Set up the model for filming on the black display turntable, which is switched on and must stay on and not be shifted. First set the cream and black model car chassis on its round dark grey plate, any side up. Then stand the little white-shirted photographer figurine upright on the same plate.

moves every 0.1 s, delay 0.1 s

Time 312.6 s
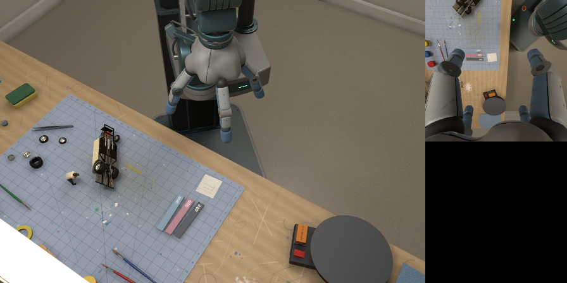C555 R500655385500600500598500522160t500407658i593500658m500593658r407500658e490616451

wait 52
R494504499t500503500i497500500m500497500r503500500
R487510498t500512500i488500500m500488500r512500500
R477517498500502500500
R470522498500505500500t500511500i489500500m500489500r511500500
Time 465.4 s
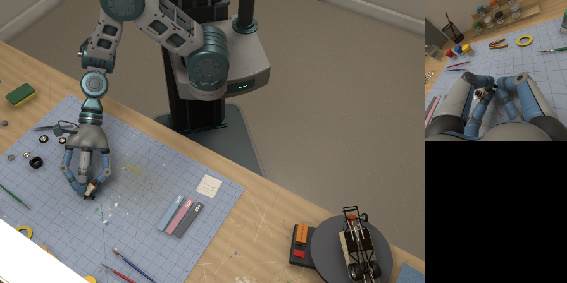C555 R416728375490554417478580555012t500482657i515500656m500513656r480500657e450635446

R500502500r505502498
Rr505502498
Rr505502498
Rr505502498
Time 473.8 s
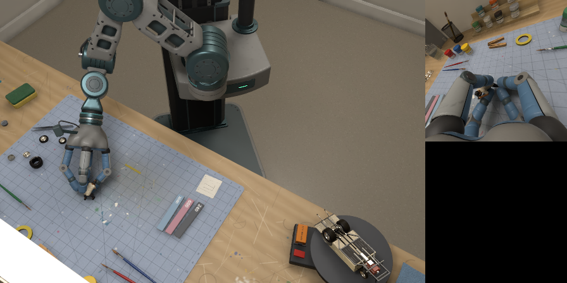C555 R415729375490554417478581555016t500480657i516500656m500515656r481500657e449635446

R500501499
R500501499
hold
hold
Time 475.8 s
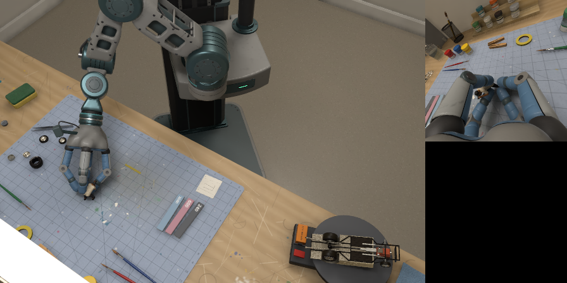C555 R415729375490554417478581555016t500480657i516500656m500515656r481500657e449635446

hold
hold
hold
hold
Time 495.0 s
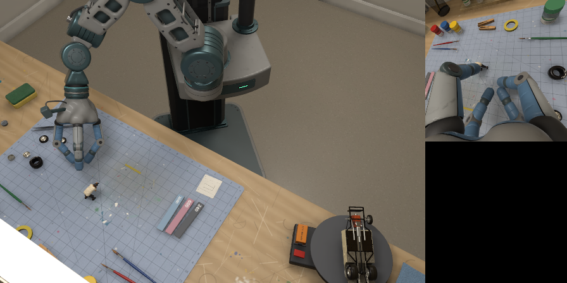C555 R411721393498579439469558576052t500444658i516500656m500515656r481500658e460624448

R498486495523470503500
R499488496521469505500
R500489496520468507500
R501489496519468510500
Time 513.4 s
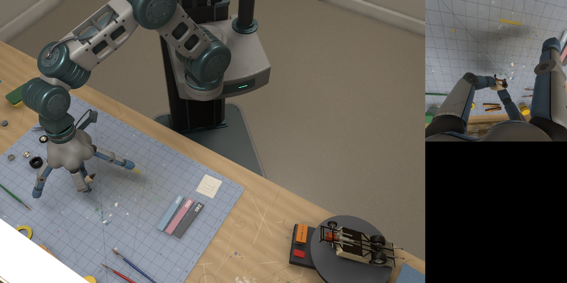C555 R420714371506598483532482407014t500484657i617500645m500517658r389500648e466625427

R533464495500504500500
R546468493500506499500
R555477492500507499500e542492510
R558485491500508499500
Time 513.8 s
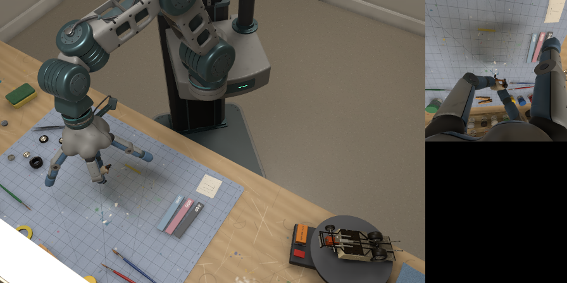C555 R436699369505598482526481405014t500484657i617500645m500517658r389500648e477621431

R561491491500509500500
R561496491500509500500
R561499491500509499500
R561499491500509499500
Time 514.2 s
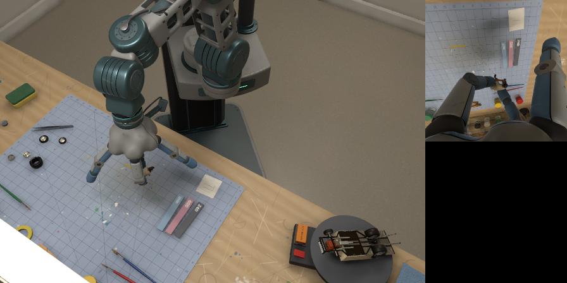C555 R465696365503598481511481402014t500484657i617500645m500517658r389500648e499618437

R561499490499508500500
R562500491499508500500
R562500491500509499500
R562500491500509499500
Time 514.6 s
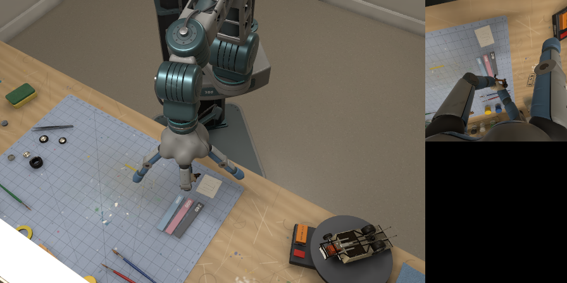C555 R491696361500598480498480402014t500484657i617500645m500517658r389500648e511617441

R561500490500508500500
R561500491499508500500
R561500491499509500500
R562500491499509500500
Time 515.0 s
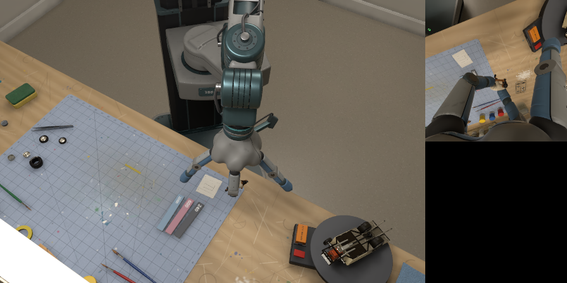C555 R514696358498598480487480403014t500484657i617500645m500517658r389500648e518618441

R562500491499508500500
R561500491499506500500
R561500491500504500500
R561500490
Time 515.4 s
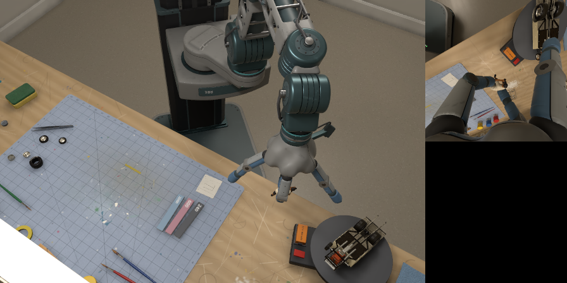C555 R543696353495598480475479405014t500484657i617500645m500517658r389500648e531621436

R559501491
R555501492499500499500
R549501493
R543501493
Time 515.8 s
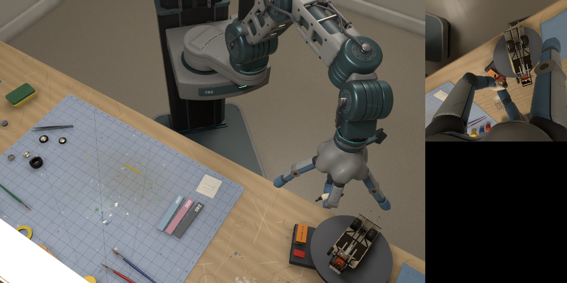C555 R567696350496598480474479406014t500484657i617500645m500517658r389500648e543628429

R536502494
R531502495
R524503496
R518504497
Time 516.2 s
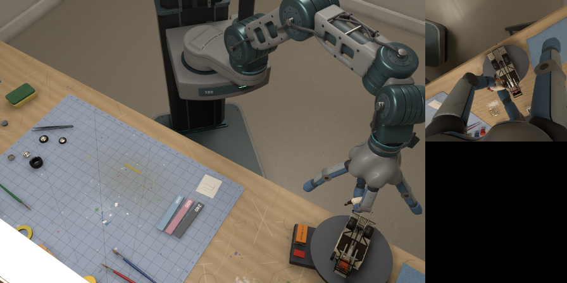C555 R581697348496598480474479406014t500484657i617500645m500517658r389500648e551634424

R510502498
hold
hold
R499500500
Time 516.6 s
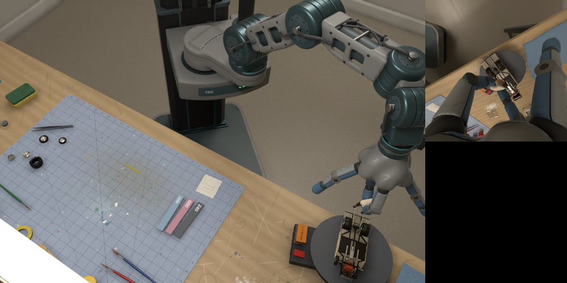C555 R583698348496598479475479406014t500484657i617500645m500517658r389500648e553636423

hold
hold
hold
hold
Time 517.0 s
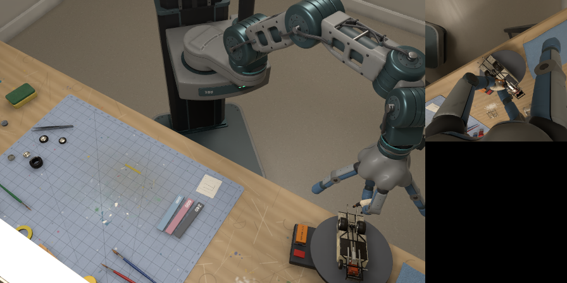C555 R583698348496598479475479406014t500484657i617500645m500517658r389500648e553636423

hold
hold
hold
hold
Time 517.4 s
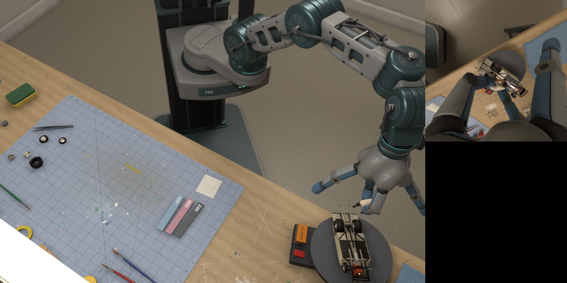C555 R583698348496598479475479406014t500484657i617500645m500517658r389500648e553636423

hold
hold
hold
hold
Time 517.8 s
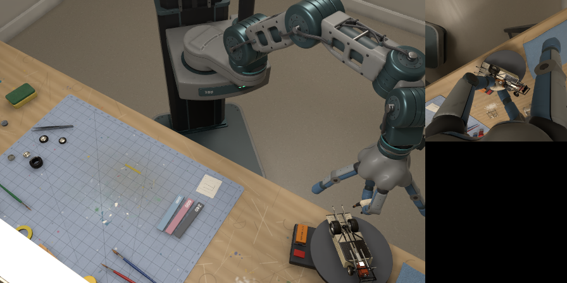C555 R583698348496598479475479406014t500484657i617500645m500517658r389500648e553636423

hold
hold
hold
hold
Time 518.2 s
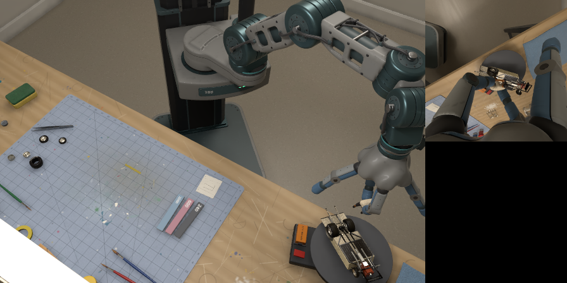C555 R583698348496598479475479406014t500484657i617500645m500517658r389500648e553636423

hold
hold
hold
hold
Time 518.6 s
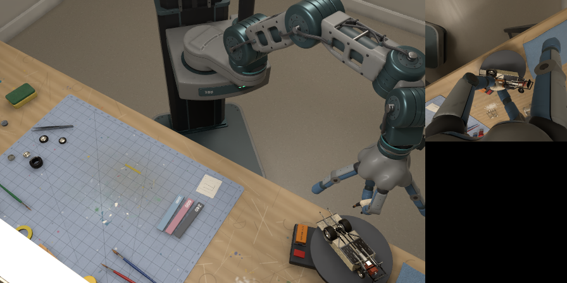C555 R583698348496598479475479406014t500484657i617500645m500517658r389500648e553636423

R499505500
R499512500e503501503
R500519499e503501503
R500525500500499500500e500501502
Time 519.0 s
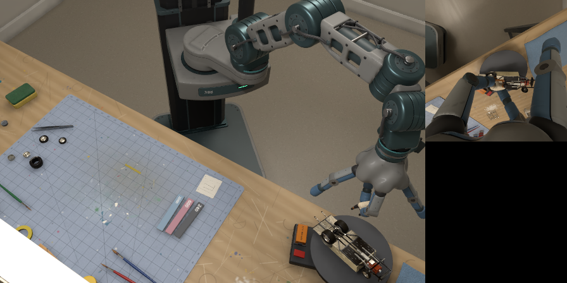C555 R583701348496598480475479406014t500484657i617500645m500517658r389500648e553636424

R499527500e499500500
R499525500500499500500
R501521501
R500517500
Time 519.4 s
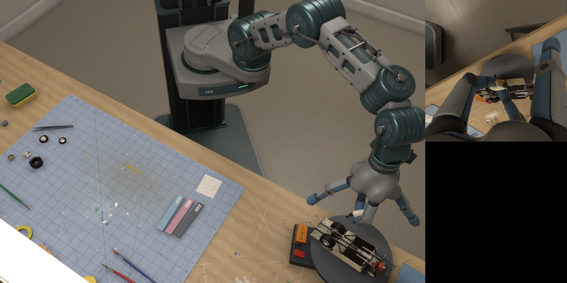C555 R583714348496598480476479405014t500484657i617500645m500517658r389500648e553637424

R499512500
R499509500
hold
hold
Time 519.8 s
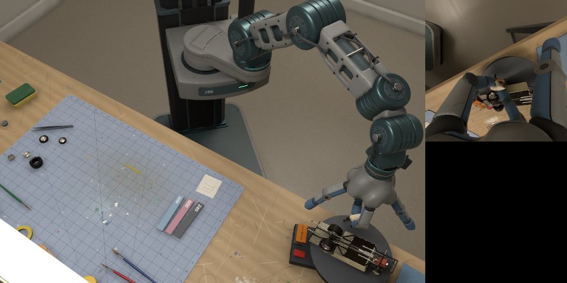C555 R583718348496598480476479405014t500484657i617500645m500517658r389500648e554638423

hold
R500500500
Rt500502499
R498501500500497500500t500501500m500498499
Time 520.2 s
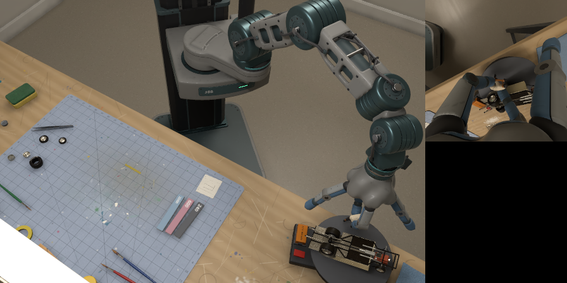C555 R583718348496598480476479405014t500484657i617500645m500517658r389500648e554638423

R495502501500492500500t500499500m500501500
R492502501500489500500t500497500m500503500
R492501501500488500500t500495500m500505500
R492500501500488500500t500488500i503500498m500512500r495500497
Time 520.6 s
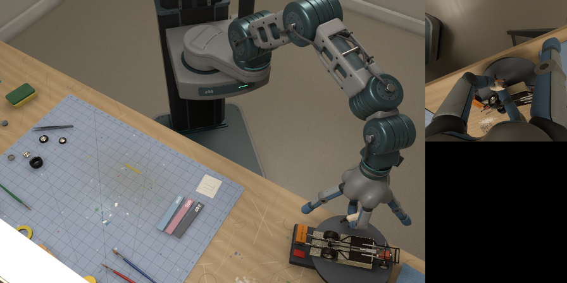C555 R581718348498598479488479403018t500482657i617500645m500519658r389500648e552636424

R493498500500488500500i505500496m500510500r492500494
R493495500500489500500i506500495r491500494
R493491499500489500500r492500494
R493482499500489500500i503500497r494500495
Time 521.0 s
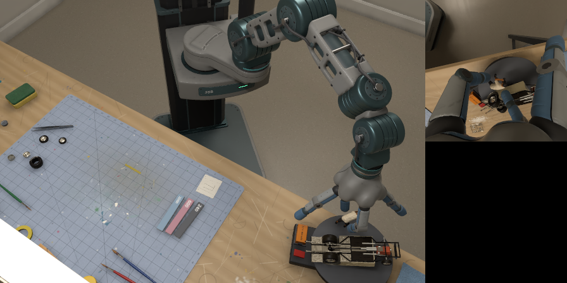C555 R578717348502598479504479402039t500471658i621500641m500529658r381500642e548633424

R493474499500489500500i502500498
R493466499501489500500r498500498
R493460499501489500500
R492459504500492500500
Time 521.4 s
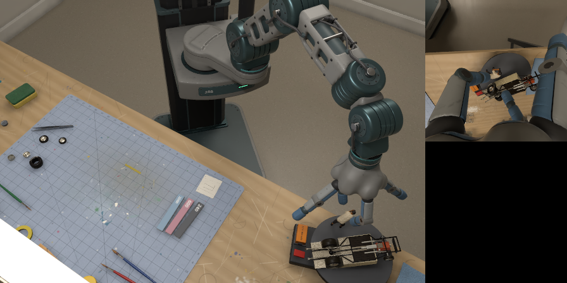C555 R575703348506598480523479405040t500471658i624500639m500529658r377500639e542629426

R492460512
R489468522
R484478530
R483486533
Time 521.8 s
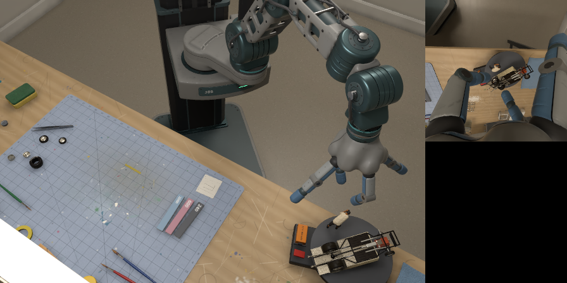C555 R570689356507598479526478406040t500471658i624500638m500530658r376500638e537622436

R484491532
R487496527
R488497523
R491497519
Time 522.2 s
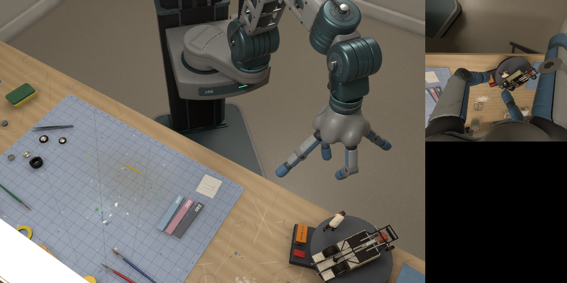C555 R564686368507598479526478406040t500471658i624500638m500530658r376500638e533618448

R493498514
R495499508
R498500503
hold
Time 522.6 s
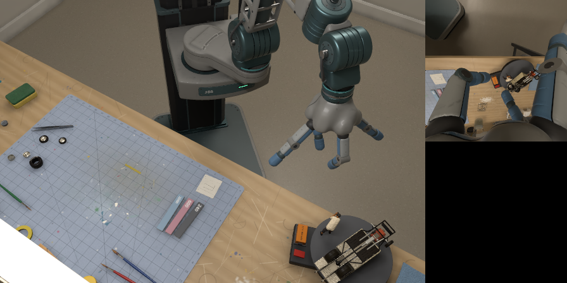C555 R562686372506598480525479406040t500471658i624500638m500530658r376500638e531617452

hold
hold
hold
hold
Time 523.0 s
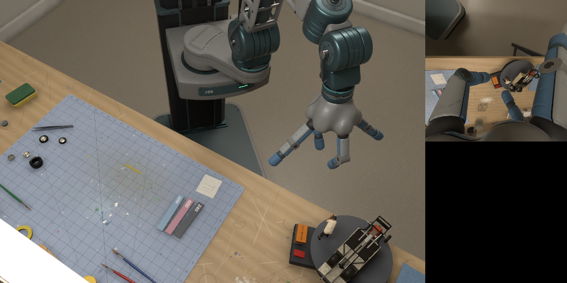C555 R562686372506598480526479406040t500471658i624500638m500530658r376500638e532617452

hold
hold
hold
hold
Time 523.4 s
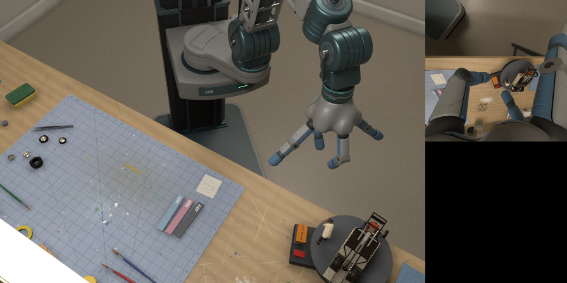C555 R562686372506598480525479406040t500471658i624500638m500530658r376500638e532617452

hold
hold
hold
hold
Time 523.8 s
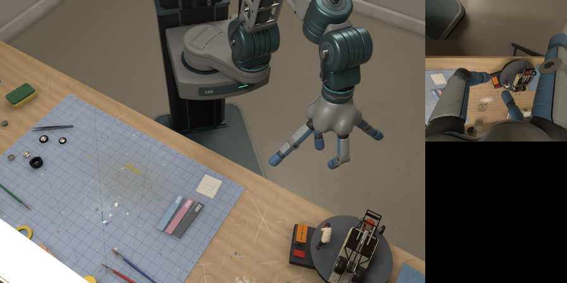C555 R562686372506598480525479406040t500471658i624500638m500530658r376500638e532617452

hold
hold
hold
hold
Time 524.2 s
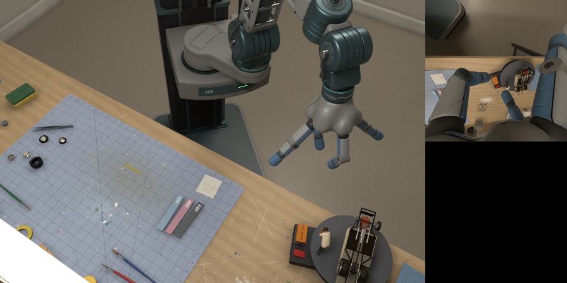C555 R562686372506598480525479406040t500471658i624500638m500530658r376500638e532617452

hold
hold
hold
hold
